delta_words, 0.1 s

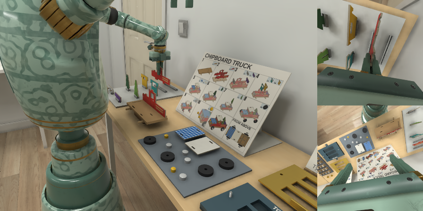R 69 -10 779, 0 100 0, -31 0 95, 110. L 8 343 1291, 0 100 0, 89 -1 45, 3. Base. Camera 450, 0 39 92, 100 0 0

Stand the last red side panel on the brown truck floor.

R right 0 L left 7 up 47 near 25 tipaway 0 close 3 B500500500
